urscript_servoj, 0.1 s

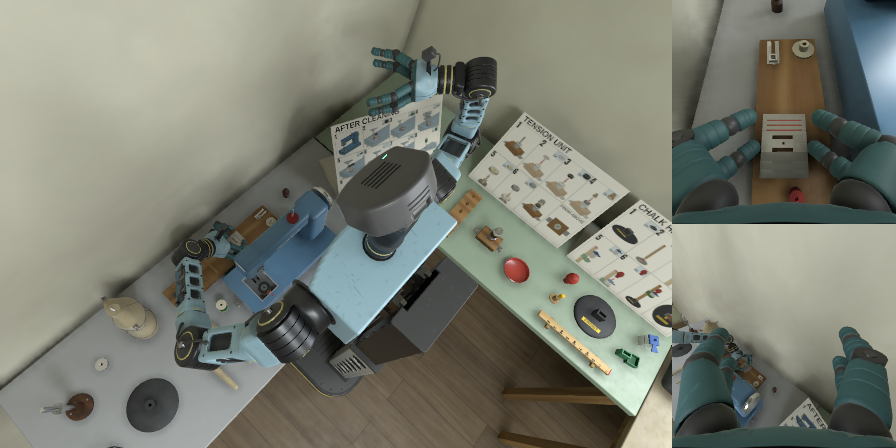R joints 13 61 65 141 -65 89 -78, 303 -266 614, 78 56 -28, 61 -79 10, 112, tips 19 -66 131, 19 66 131, -19 66 131, -19 -66 131. L joints 30 37 -57 75 96 -55 7, 448 97 24, -1 -70 -71, -100 2 0, 50, tips 19 33 116, 19 -33 117, -19 -33 116, -19 33 116. Torso joints 805. Base. Camera -2 308 1290, 18 -35 -92, -73 -68 12
servoj([0.2258, 1.0645, 1.1424, 2.4696, -1.1395, 1.5516, -1.3683]) # right
rq_move(0) # right
set_thumb([0.019, -0.066, 0.131]) # right
set_index([0.019, 0.066, 0.131]) # right
set_middle([-0.019, 0.066, 0.131]) # right
set_ring([-0.019, -0.066, 0.131]) # right
servoj([0.5304, 0.6478, -1.0006, 1.3148, 1.6824, -0.9562, 0.1300]) # left
rq_move(142) # left
set_thumb([0.019, 0.033, 0.116]) # left
set_index([0.019, -0.033, 0.117]) # left
set_middle([-0.019, -0.033, 0.116]) # left
set_ring([-0.019, 0.033, 0.116]) # left
set_torso([0.805])
set_base([0.000, 0.000, 0.0000])

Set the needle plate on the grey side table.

servoj([0.2256, 1.0659, 1.1412, 2.4688, -1.1400, 1.5503, -1.3683]) # right
servoj([0.5294, 0.6389, -1.0003, 1.2965, 1.6851, -0.9564, 0.1172]) # left
rq_move(178) # left
set_thumb([0.019, 0.027, 0.112]) # left
set_index([0.019, -0.027, 0.112]) # left
set_middle([-0.019, -0.026, 0.112]) # left
set_ring([-0.019, 0.026, 0.112]) # left
set_base([0.000, 0.000, 0.0001])
